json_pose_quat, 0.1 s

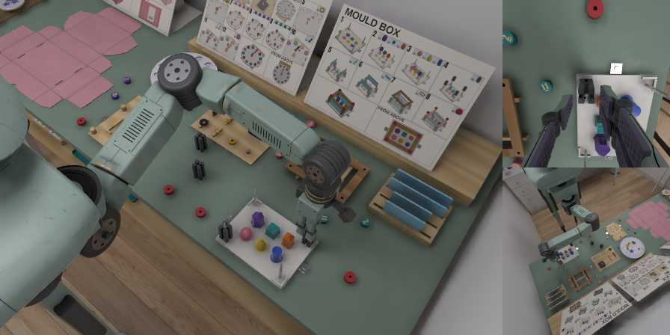R 570 -340 102, 0 0 -100, -100 2 0, 36. Base. Camera 113 -516 987, 46 36 -81, 61 -79 0
{"arm": {"position": [0.570, -0.340, 0.102], "rotation": [0.001, -0.701, 0.713, 0.000], "gripper": 0.036}, "base": [0.000, 0.000, 0.000]}

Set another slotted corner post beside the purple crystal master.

{"arm": {"position": [0.572, -0.324, 0.132], "rotation": [0.001, -0.676, 0.737, 0.000], "gripper": 0.044}}
